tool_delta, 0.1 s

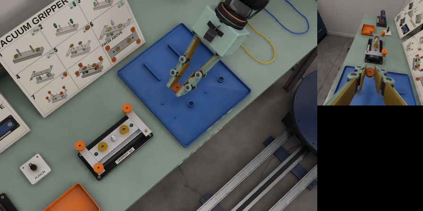R 59 1147 500, -52 72 -46, -66 1 75, 26. Base. Camera 1301, 0 93 36, 100 0 0

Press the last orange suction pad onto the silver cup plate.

R535492534499501500475 B500500500
